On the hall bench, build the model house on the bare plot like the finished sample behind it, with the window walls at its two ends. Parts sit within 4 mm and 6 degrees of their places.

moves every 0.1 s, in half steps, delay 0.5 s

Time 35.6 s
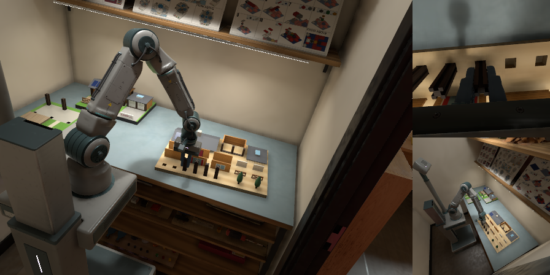C534 R506700492500600500402500519015e457570482

R422450546e426472478
R411464552e435476477
R408474554501502502500e443480478
R405482554
R404488555500502503500
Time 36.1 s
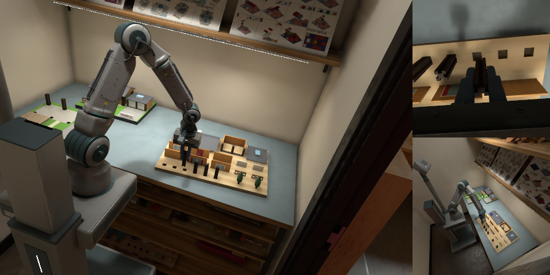C534 R502688495500600500402500520015e445563477

R402492556
R403494558
R403496558
R404498555501502502500
R404500555500502503500
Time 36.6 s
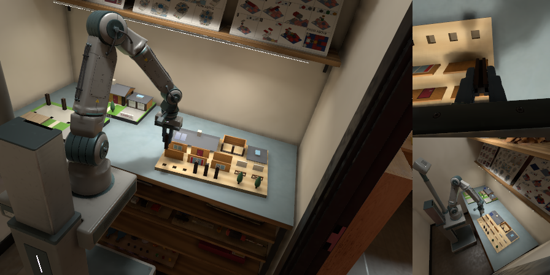C534 R478680509499600500402499521015e430558472

R404502555
R404504555
R404504555501502502500
R404504555
R404506555500502503500e452522529
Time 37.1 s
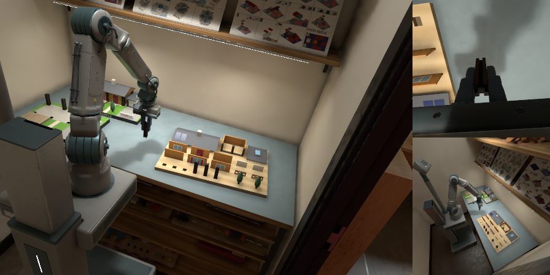C534 R452679524498600499403499523015e420558472

R404506555
R402506556
R405506557501502502500
R405508557500502503500
R404508555
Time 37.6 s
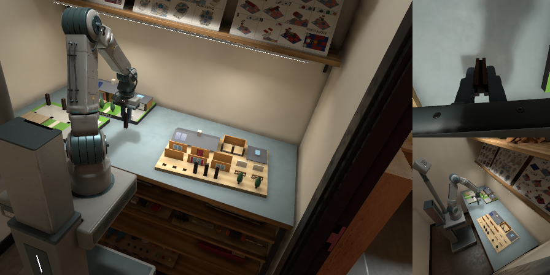C534 R426679539497600499403498524015e409562479

R404510555
R405510554501502502500
R405512554
R405512554500502503500e450550533
R410514553
